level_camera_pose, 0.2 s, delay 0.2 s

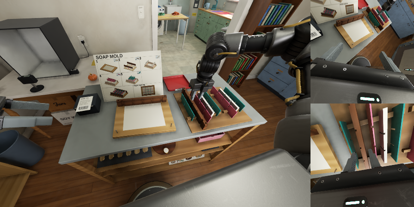R 238 448 457, 0 100 0, 98 0 21, 36. L -315 248 190, 65 63 43, 71 -29 -64, 110. Base. Camera 559, 0 74 67, 100 0 0
R559612364500600500598500521036 L421562298565563543571471436110 B500500500

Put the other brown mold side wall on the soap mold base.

R560614364 L421562298565563543570471435110
